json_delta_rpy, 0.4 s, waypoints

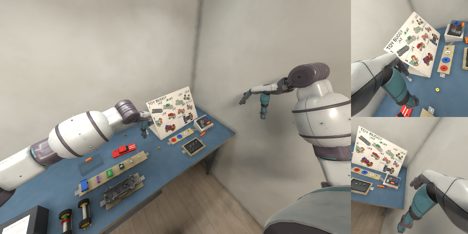R 522 -601 333, 0 0 -100, 100 0 0, 119, tips 21 -14 152, 30 130 154, 6 130 155. L 711 -29 180, 1 1 -100, -91 42 0, 52, tips 22 -5 153, 22 -102 152, 9 -54 93. Base. Camera 162 -27 709, 73 -25 -64, -33 -94 0

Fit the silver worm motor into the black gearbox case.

{"right": {"position": {"x": 0.2, "y": -0.8, "z": -0.9}, "rotation": {"roll": 0.0, "pitch": 0.1, "yaw": 0.0}}, "left": {"position": {"x": 48.6, "y": 32.5, "z": -57.9}, "rotation": {"roll": -1.2, "pitch": -0.5, "yaw": -29.4}, "grip": 0.25, "thumb": {"thumb_x": 1.6, "thumb_y": -17.3, "thumb_z": -17.1}, "index": {"index_x": 3.5, "index_y": 15.9, "index_z": -16.8}, "middle": {"middle_x": -0.4, "middle_y": -0.3, "middle_z": 0.6}}, "base": {"forward": 0.0, "left": -0.3, "turn_left": 0.0}}
